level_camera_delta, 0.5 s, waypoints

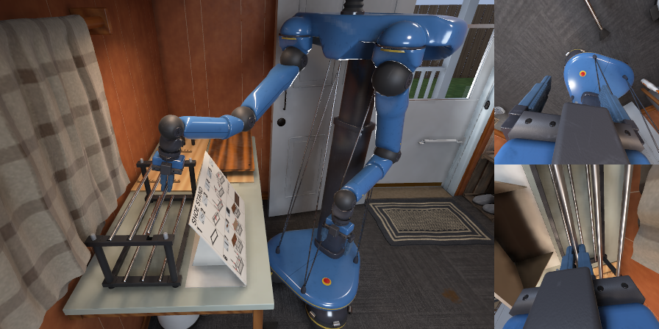R -278 541 783, -21 98 0, -98 -21 -2, 11. L 348 836 801, 0 100 0, -68 0 73, 94. Base. Camera 1549, 0 50 86, 100 1 0

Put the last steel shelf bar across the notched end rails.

R500504500500500500489 L500500500 B500500500
